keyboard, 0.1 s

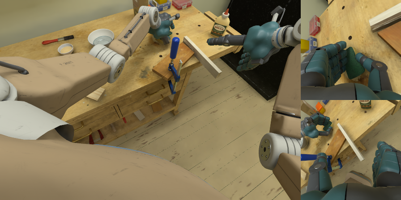R 339 417 477, -28 77 58, 90 41 -11, 156, tips 0 -96 181, 43 93 184, 14 93 184, -14 93 184, -43 93 184. L 97 545 779, 40 72 57, 23 52 -82, 28, tips 0 29 181, 43 -24 184, 14 -24 184, -14 -24 184, -43 -24 184. Camera 586, 0 87 49, 100 0 0

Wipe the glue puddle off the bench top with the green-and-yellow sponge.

R> w1 L> a11 r2 w8 q2 x15
